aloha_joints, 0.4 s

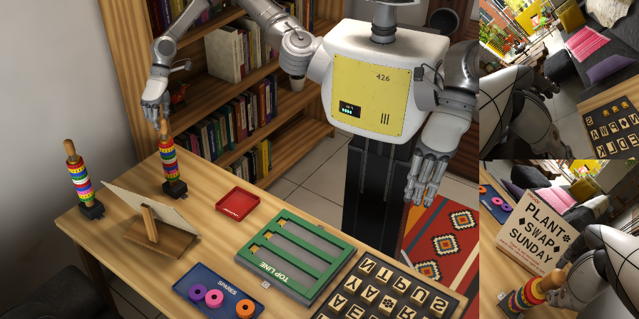R joints 77 134 -111 111 -46 30 132, 366 -594 1110, 0 0 -100, 98 18 0, 23, tips 14 23 134, 17 78 136, 7 47 80, -11 44 71. L joints 76 78 -28 118 -94 102 -125, 500 246 1339, 0 0 -100, -100 0 0, 104, tips 9 10 133, 25 -112 135, 6 -113 135, -11 -113 131. Torso joints 811. Base. Camera 1267 375 1990, -62 -46 -63, -55 83 -7
[1.328, 1.366, -0.485, 2.058, -1.649, 1.785, -2.186, 1.00, 0.009, 0.010, 0.133, 0.025, -0.112, 0.135, 0.006, -0.113, 0.135, -0.011, -0.113, 0.131, 1.347, 2.347, -1.933, 1.943, -0.799, 0.520, 2.297, 0.22, 0.014, 0.023, 0.134, 0.017, 0.078, 0.136, 0.007, 0.047, 0.080, -0.011, 0.044, 0.071, 0.811, 0.000, 0.000, 0.000]

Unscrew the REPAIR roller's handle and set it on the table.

[1.327, 1.366, -0.484, 2.059, -1.649, 1.785, -2.185, 1.00, 0.009, 0.010, 0.133, 0.025, -0.112, 0.135, 0.006, -0.113, 0.135, -0.011, -0.113, 0.131, 1.365, 2.347, -1.946, 1.935, -0.784, 0.539, 2.259, 0.13, 0.015, 0.029, 0.134, 0.017, 0.072, 0.135, 0.007, 0.047, 0.080, -0.011, 0.044, 0.071, 0.811, 0.000, 0.000, 0.000]
